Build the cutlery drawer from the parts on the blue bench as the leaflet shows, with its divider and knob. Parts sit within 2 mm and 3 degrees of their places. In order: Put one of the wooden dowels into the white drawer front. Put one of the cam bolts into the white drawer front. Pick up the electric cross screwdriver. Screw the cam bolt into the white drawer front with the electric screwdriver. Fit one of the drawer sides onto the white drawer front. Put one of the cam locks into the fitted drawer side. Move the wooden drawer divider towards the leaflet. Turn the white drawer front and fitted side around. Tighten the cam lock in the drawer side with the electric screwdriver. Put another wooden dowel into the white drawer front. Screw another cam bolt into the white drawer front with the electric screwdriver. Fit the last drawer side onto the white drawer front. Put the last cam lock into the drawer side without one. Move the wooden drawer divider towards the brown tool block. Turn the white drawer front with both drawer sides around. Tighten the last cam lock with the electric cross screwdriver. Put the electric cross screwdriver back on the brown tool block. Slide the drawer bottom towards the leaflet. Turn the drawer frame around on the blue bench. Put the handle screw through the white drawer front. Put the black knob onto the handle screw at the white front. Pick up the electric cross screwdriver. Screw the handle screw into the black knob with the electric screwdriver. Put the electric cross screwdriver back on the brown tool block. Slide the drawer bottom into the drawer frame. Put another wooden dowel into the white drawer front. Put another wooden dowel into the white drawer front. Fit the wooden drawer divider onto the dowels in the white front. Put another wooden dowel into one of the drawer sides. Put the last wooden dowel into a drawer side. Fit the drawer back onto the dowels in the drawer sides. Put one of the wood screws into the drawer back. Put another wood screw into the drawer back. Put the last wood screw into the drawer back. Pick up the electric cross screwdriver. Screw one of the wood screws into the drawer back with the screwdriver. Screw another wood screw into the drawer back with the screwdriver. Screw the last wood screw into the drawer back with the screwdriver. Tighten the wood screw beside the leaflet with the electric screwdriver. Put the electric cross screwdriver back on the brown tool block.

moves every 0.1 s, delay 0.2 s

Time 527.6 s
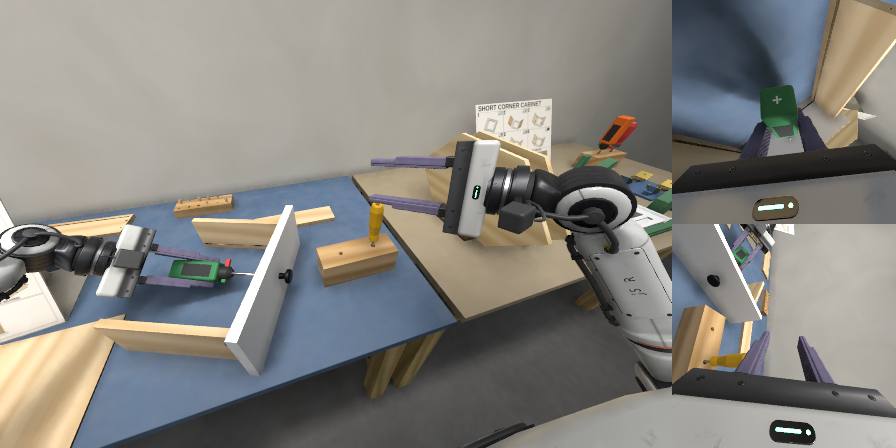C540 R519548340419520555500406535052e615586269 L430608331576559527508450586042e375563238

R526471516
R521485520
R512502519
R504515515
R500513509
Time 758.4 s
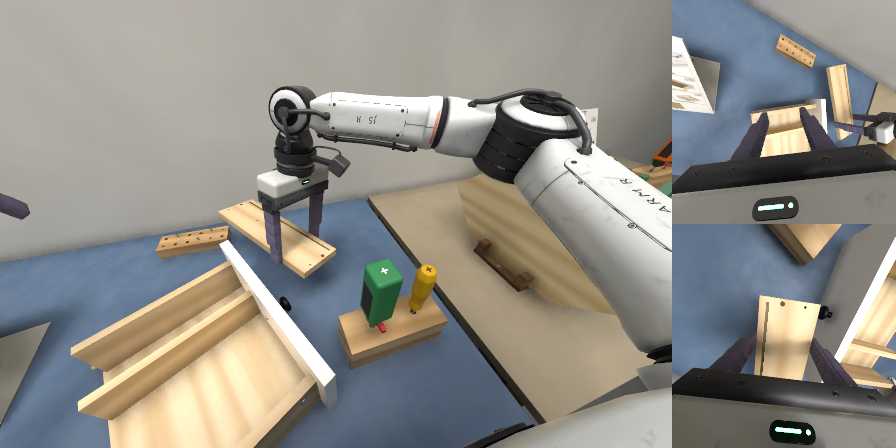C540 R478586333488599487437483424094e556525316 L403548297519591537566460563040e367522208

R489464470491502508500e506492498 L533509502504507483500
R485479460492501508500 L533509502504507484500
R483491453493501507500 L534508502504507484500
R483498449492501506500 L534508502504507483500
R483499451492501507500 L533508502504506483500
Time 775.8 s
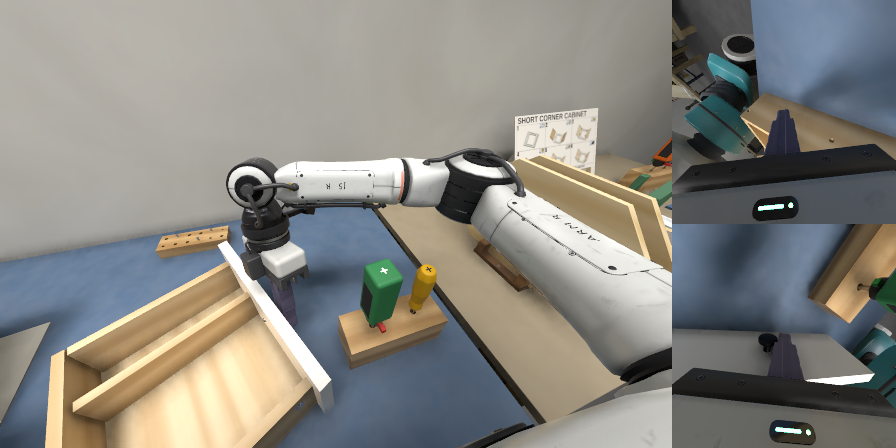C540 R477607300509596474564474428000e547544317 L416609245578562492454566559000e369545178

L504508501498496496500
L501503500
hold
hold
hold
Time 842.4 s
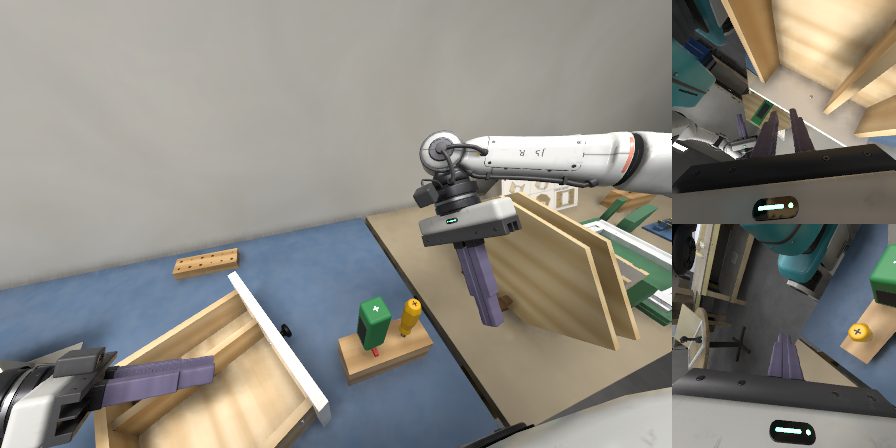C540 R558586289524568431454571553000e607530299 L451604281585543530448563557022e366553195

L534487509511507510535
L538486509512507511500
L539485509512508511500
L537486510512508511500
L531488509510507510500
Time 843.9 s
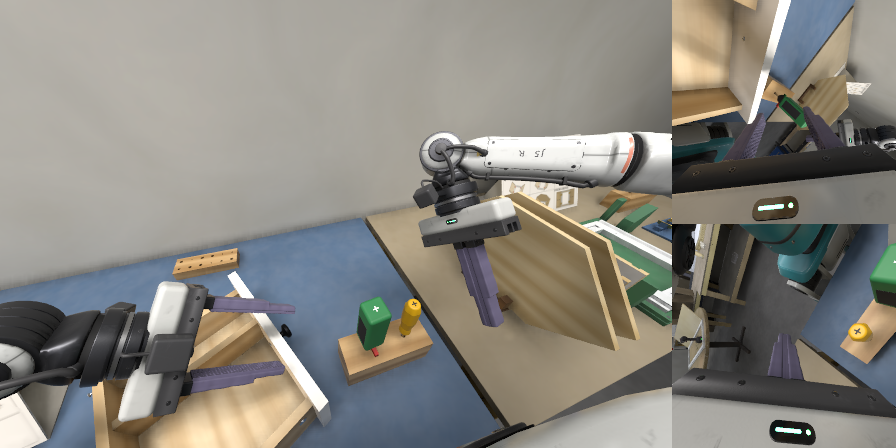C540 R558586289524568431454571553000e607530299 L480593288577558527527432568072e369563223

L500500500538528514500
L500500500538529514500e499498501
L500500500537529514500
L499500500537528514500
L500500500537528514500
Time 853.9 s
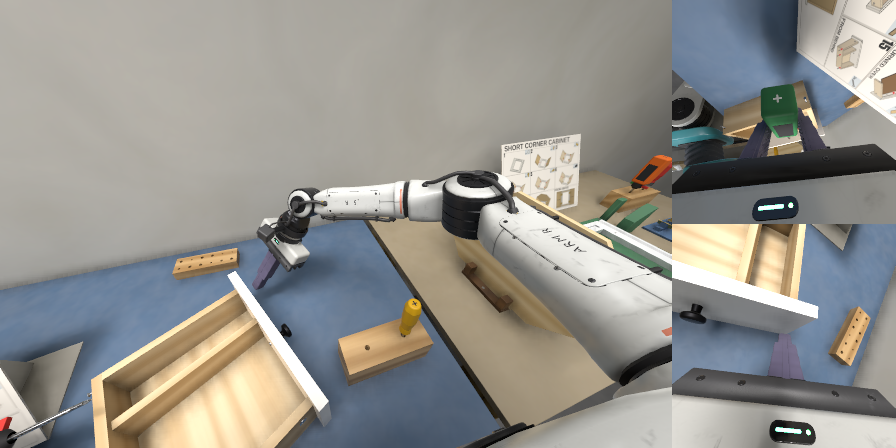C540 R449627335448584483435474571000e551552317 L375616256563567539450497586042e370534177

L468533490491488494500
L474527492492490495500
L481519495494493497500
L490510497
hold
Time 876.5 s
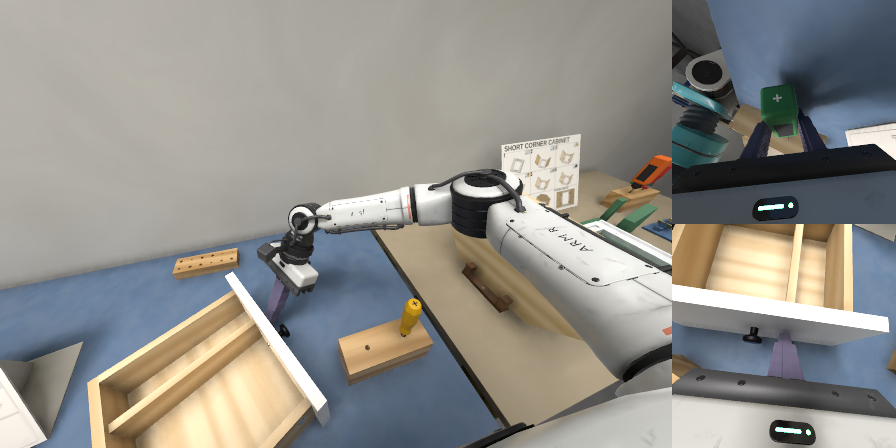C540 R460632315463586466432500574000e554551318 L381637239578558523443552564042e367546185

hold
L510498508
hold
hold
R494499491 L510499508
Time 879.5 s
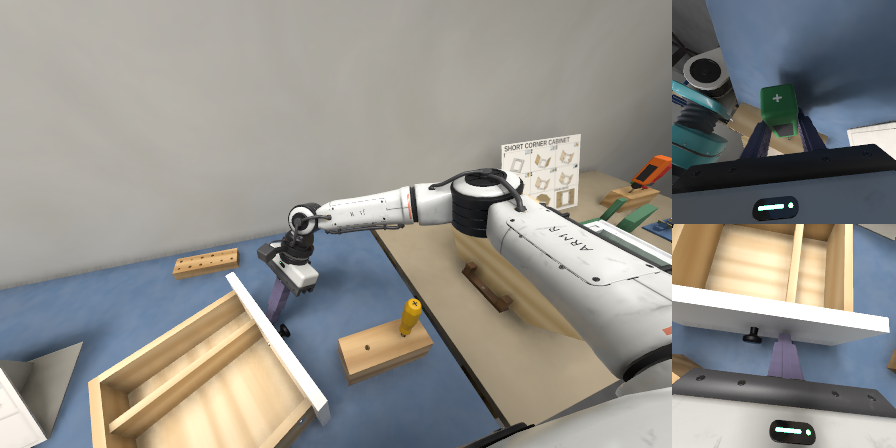C540 R460632315463587467432500574000e554551318 L382637240578558524442552563042e367545185

hold
L511499510
R493499489
L512498510
hold
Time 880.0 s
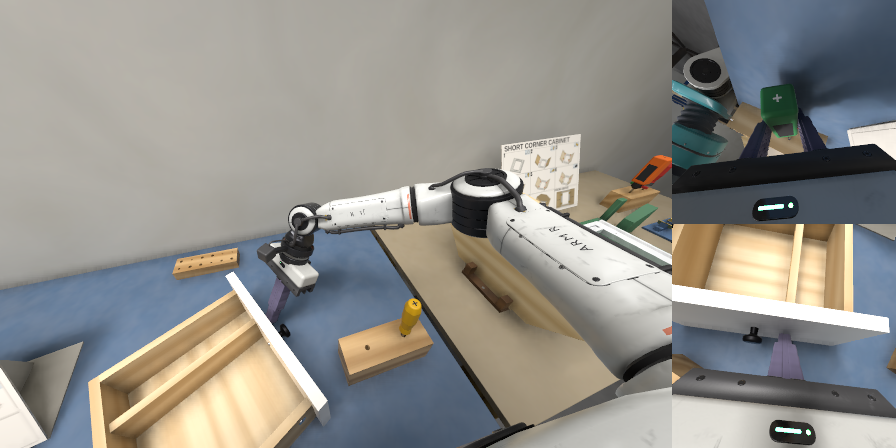C540 R460632315463587467432500574000e554551318 L382637240578558523443552564042e367546185

hold
hold
hold
hold
hold
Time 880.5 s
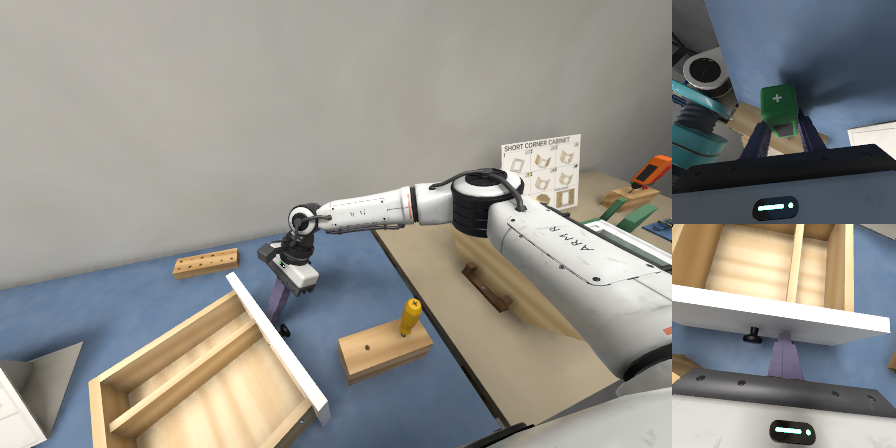C540 R460632315463587467432500574000e554551318 L382637240578558523442552563042e367546185

hold
hold
hold
L511499509
hold
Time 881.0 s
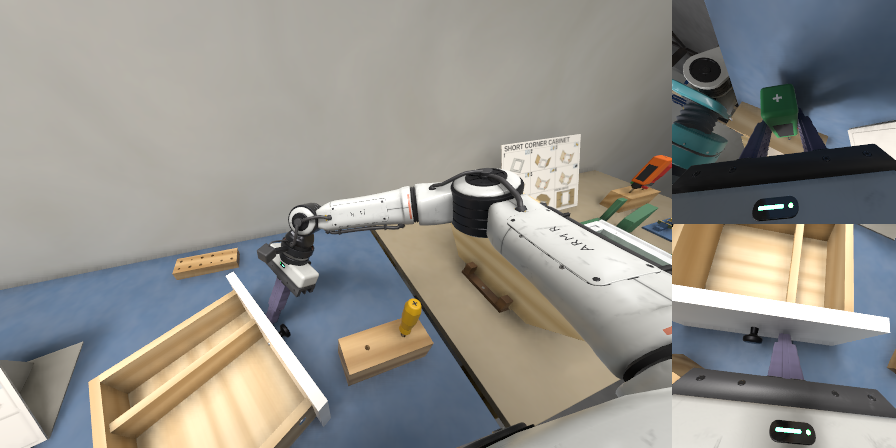C540 R460632315463587467432500574000e554551318 L382637240578558523442552563042e367546185

hold
hold
hold
L510498509
hold
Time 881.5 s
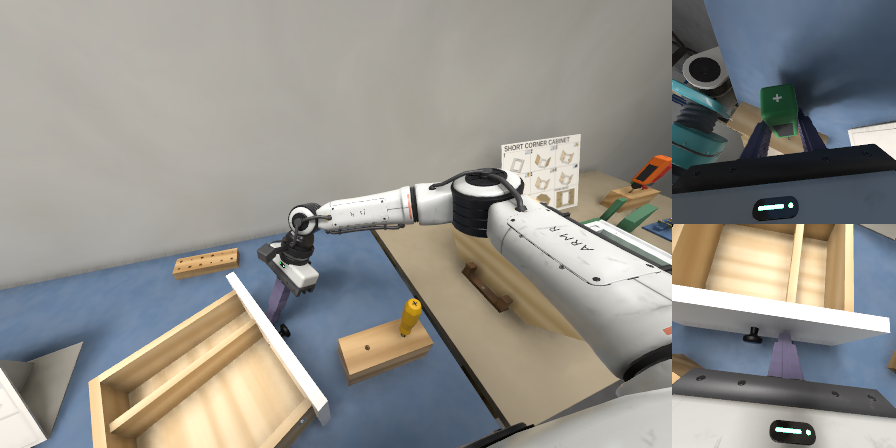C540 R460632315463587467432500574000e554551318 L383637240578558524442552563042e367546185

R492498490497499503500
R491498490 L511498509
R492499490497499502500
hold
hold
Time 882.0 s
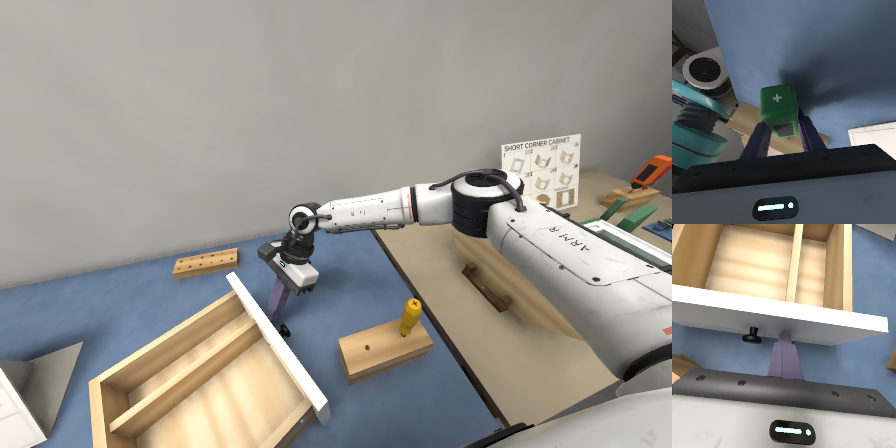C540 R460632315463587466432500574000e554551318 L383637240578558524442552563042e367545185

hold
hold
hold
hold
hold
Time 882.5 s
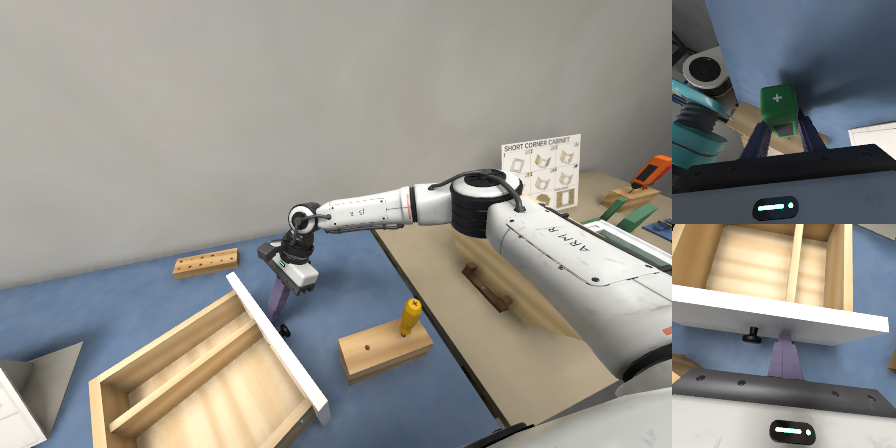C540 R460632315463587466432500574000e554551318 L383637240578558523442552563042e367546185

hold
hold
R494499492498499502500 L507499506
R497499495499500501500 L503499503502501500500
R498500496500500501500 L501499501
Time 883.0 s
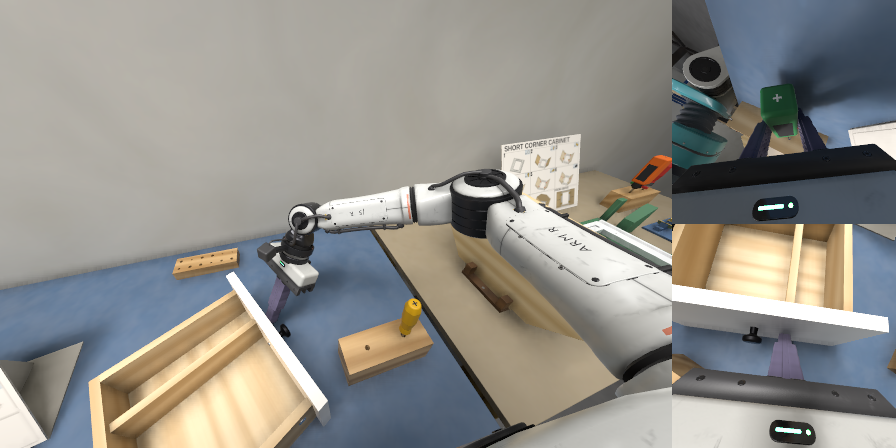C540 R460632315463587466432500573000e554551318 L383637240578558524442552563042e367546185

R500500498 L499500499501501500500
L499500499
hold
R499500499500500500500
hold
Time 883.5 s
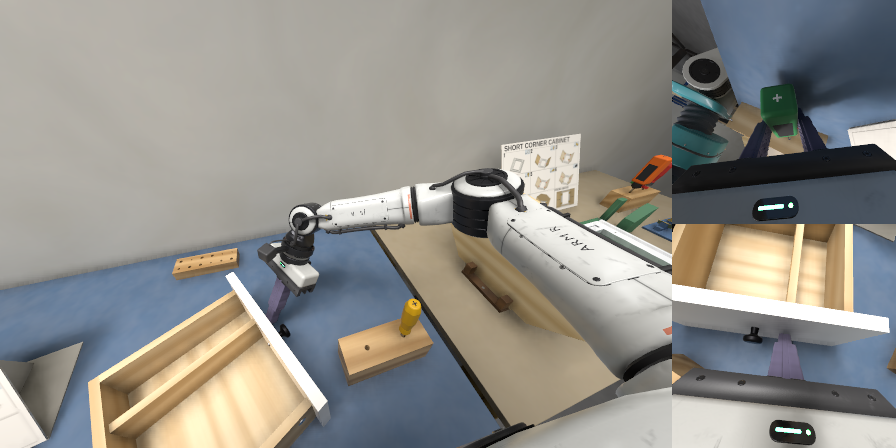C540 R460632315463586466432500573000e554551317 L382637240578558524443551564042e367546185

hold
hold
hold
R508498507499500500500 L494498489499501499500
R517495516498500498500 L492496478498501497500
R525489524497499494500 L505490469494500493500
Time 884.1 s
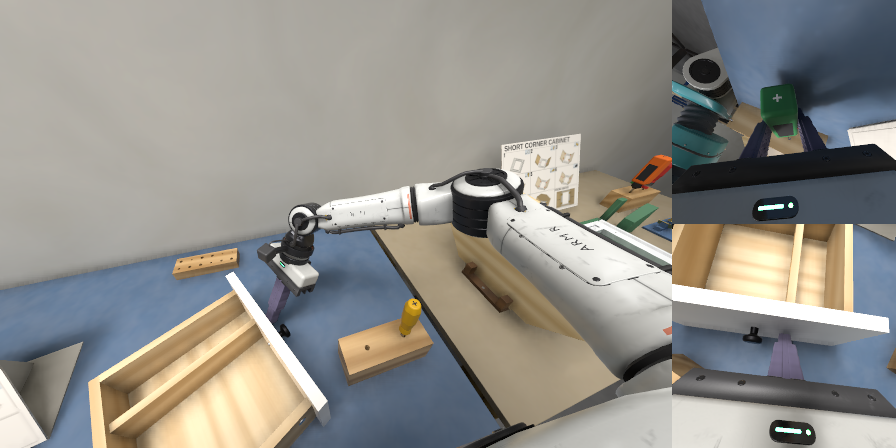C540 R461632315463587466432500573000e555551318 L382637240578558523443551564042e367546185

R528484523495499490500 L520484465489499489500
R528487500494499488500 L528481463487499486500
R528494473495499487500 L529482462487500486500
R528499459495499487500 L529488461487501486500
R528499456495498488500 L529495462486502486500
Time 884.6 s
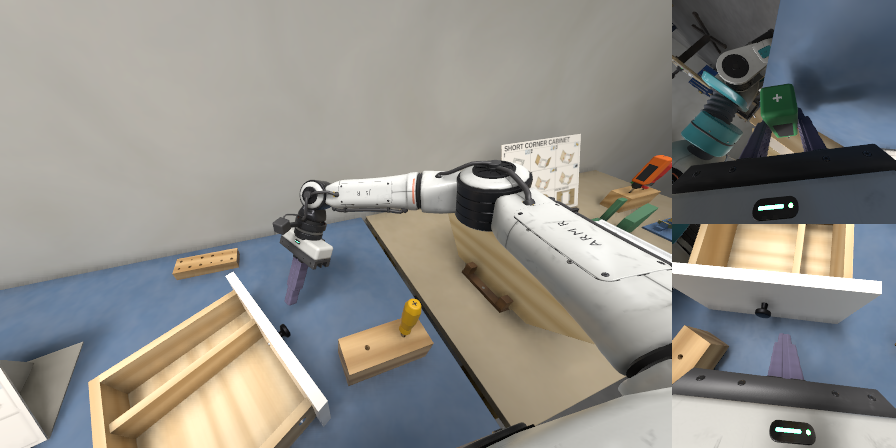C540 R474626320477588459433516572000e557546318 L389631221587546515453571553042e368540182

R528500455495498487500 L529502462486502487500
R527500455495499487500e501491500 L528505462486502488500
R527500455495499487500e500491500 L524504467488502490500e499507502
R526499457495499488500 L518504475491502493500e500511502
R521499465495499490500 L510502486495502496500
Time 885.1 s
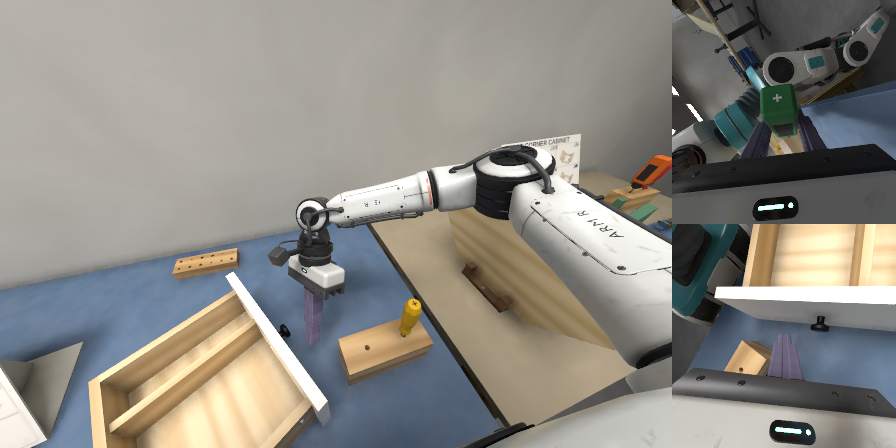C540 R489627296499587451438538568000e560542318 L405630201596526504474591533042e368545183

R515499476497499493500
R508499487498499496500
L500499501500500500500
hold
hold
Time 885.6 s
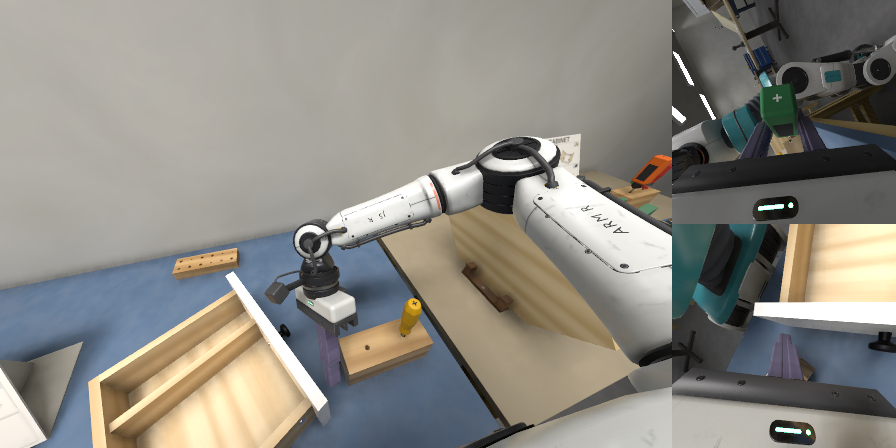C540 R498626282511583446443550565000e559540318 L408631195598522500479594527042e368546183

hold
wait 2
R495501496
R491501493500499500500
R491501493
R494501495
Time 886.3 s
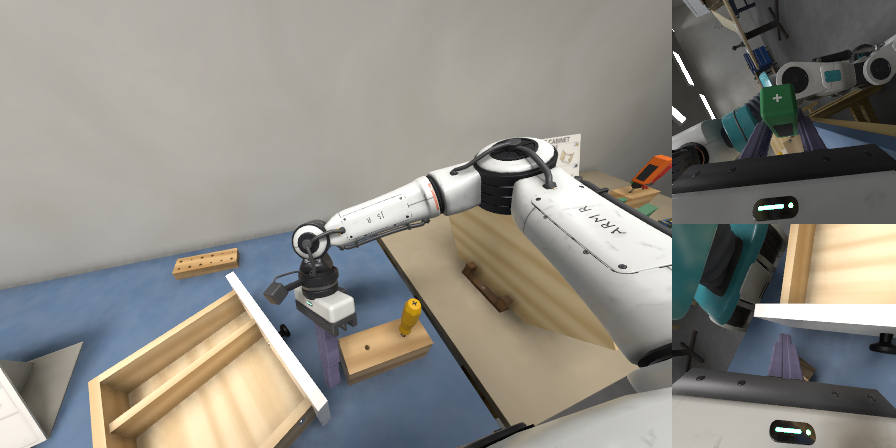C540 R496626281512583446442550565000e557541318 L408631196598522500479594527042e367546183

R496500496
R497500497 L500500500
R498500498
hold
hold
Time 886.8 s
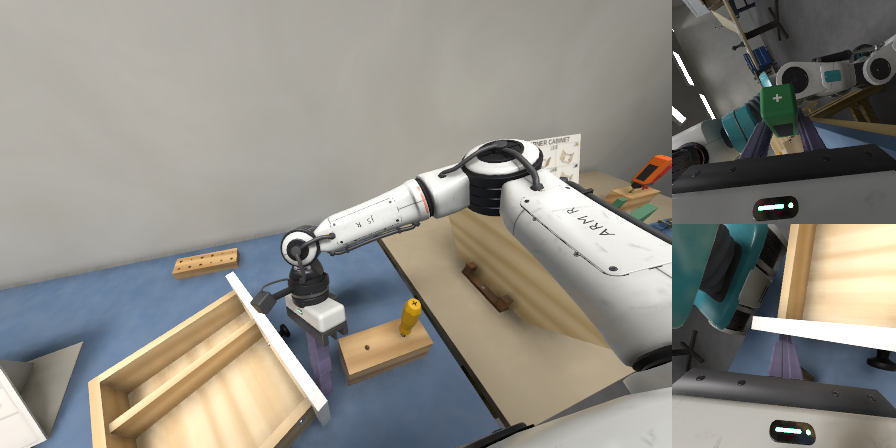C540 R494626279512583446442550564000e555541318 L408631196598522500479594527042e367546183

L506499505
L511499510
L510499510
L506499506500499500500
R498500498 L504499504
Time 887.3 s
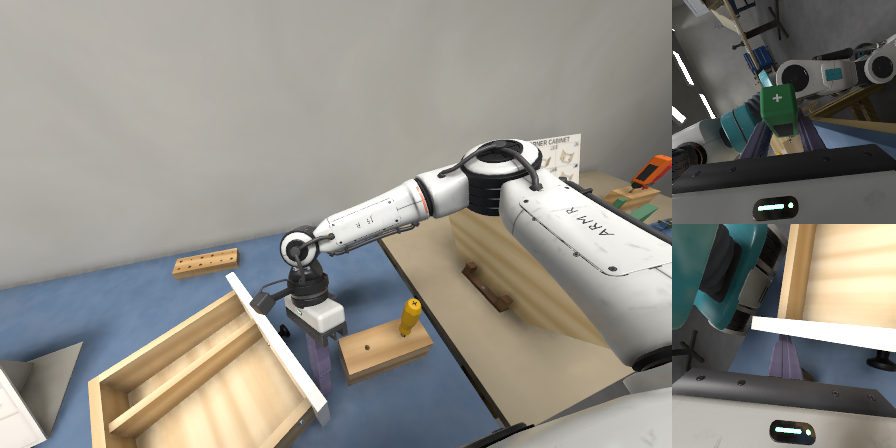C540 R494626278512583446442550564000e555541318 L411631198598522500479594527042e367546183

R497500498 L503499502
R497500497499501502500 L502499502500500499500
R496500497 L502499502
hold
L502500501
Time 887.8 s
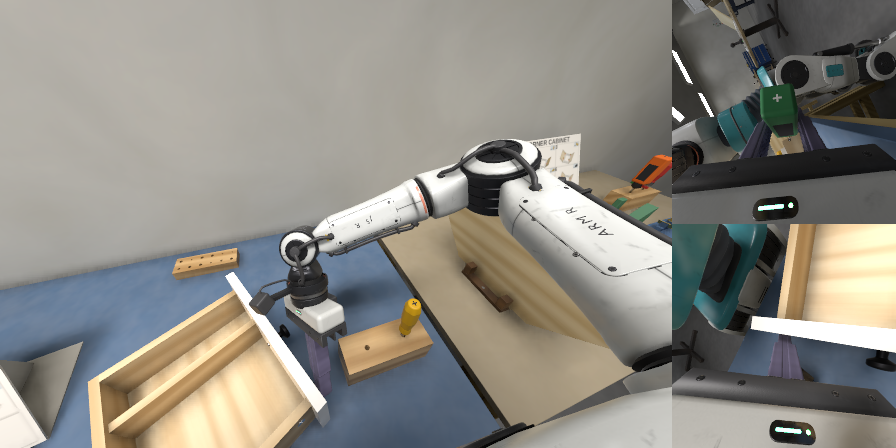C540 R493626278511583446442550565000e555541318 L413630200598521501479594527042e367545183

hold
hold
L502499501500500500500
hold
hold
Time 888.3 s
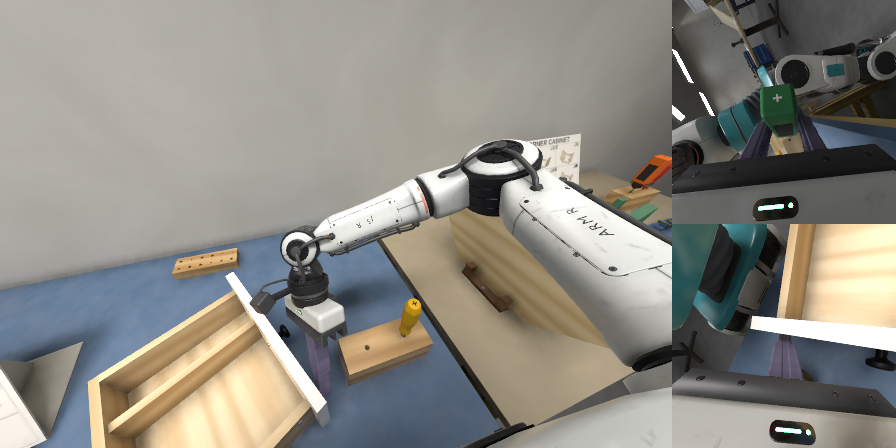C540 R493626278512583446442550565000e555541318 L413630200598521501479594527042e367545183

hold
hold
hold
R496499495 L504499503
R495499495499501502500 L506499505
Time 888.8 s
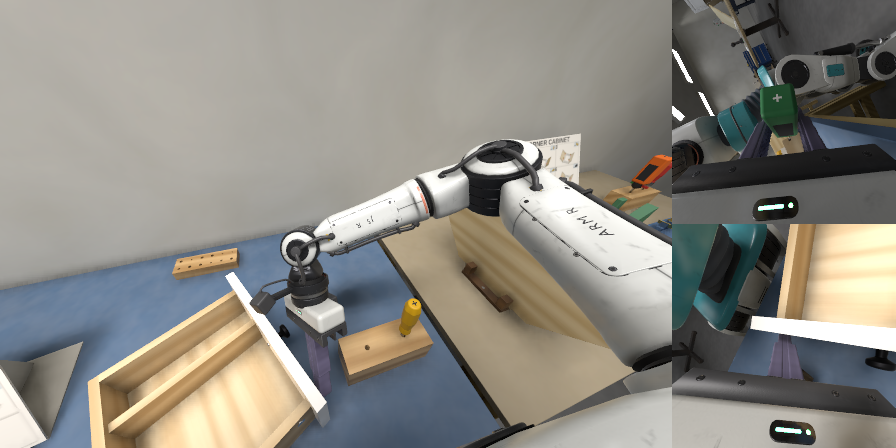C540 R493626278512583446442550565000e555541318 L413630200598521501479594527042e367545183

hold
L506499506
R495499494
hold
L507500506
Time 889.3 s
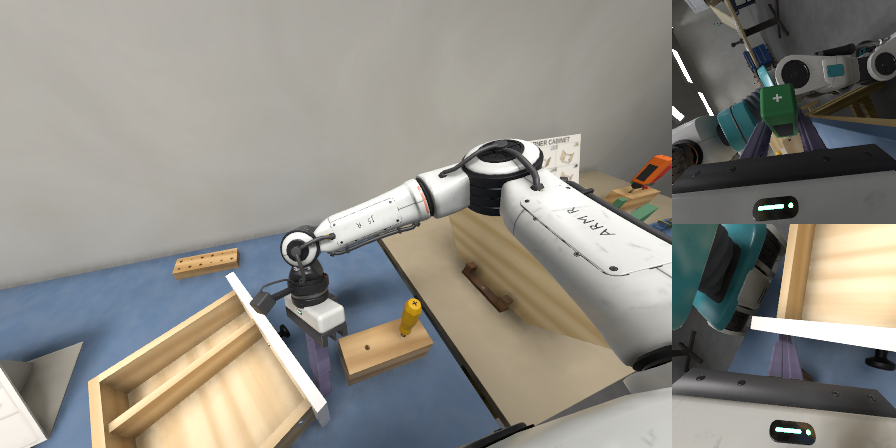C540 R493626278512584447442550565000e555541318 L413630200598522501479594526042e368545183

hold
hold
hold
hold
R495500495 L506500504501500500500
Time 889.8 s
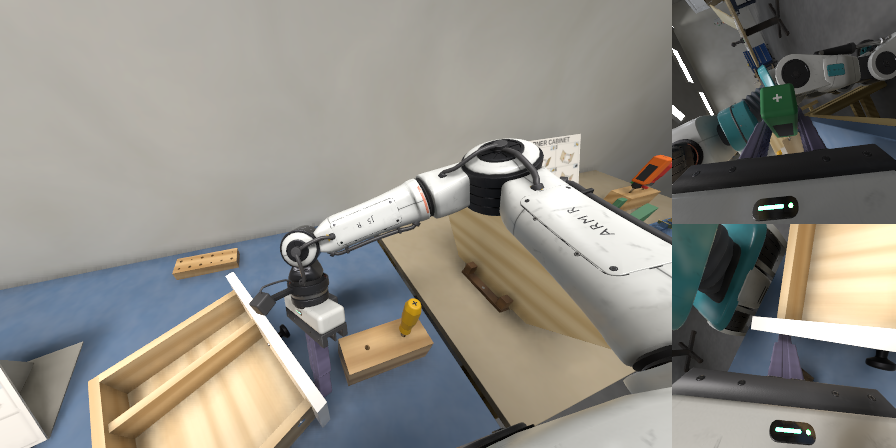C540 R493626278512584447442550565000e555541318 L413630200598521501479594527042e368545183

R496500496498500502500
L506500504
R496500496498501501500
L506500504
hold
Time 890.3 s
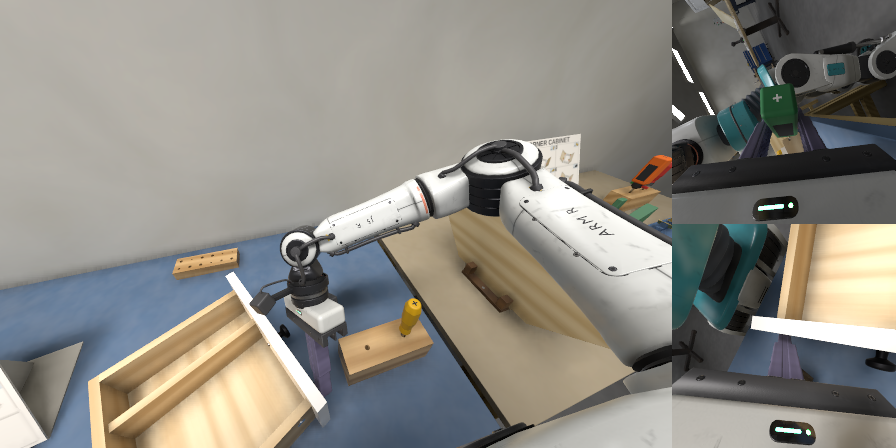C540 R493626279512583446442550564000e555541318 L414630201598521501479594527042e368545183

L507499504
hold
L507500505
hold
hold
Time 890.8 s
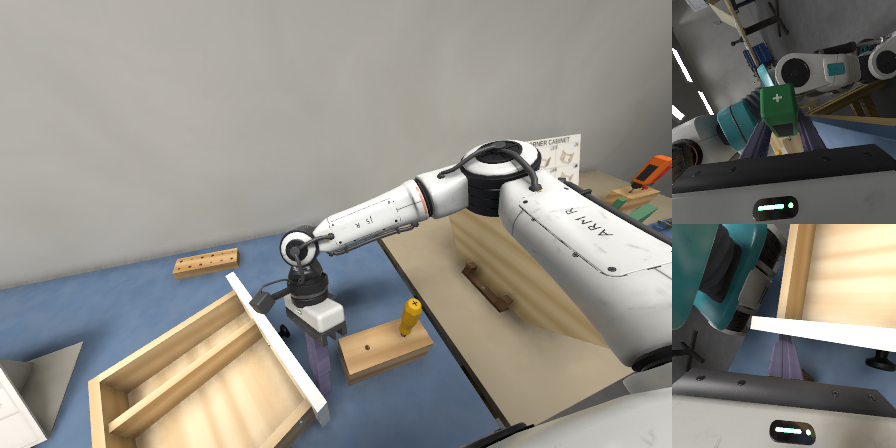C540 R493626279512583446442550564000e555541318 L414630201598521501479594527042e368545183

L507500505
hold
L507499505
R496499495
L507500505501500500500
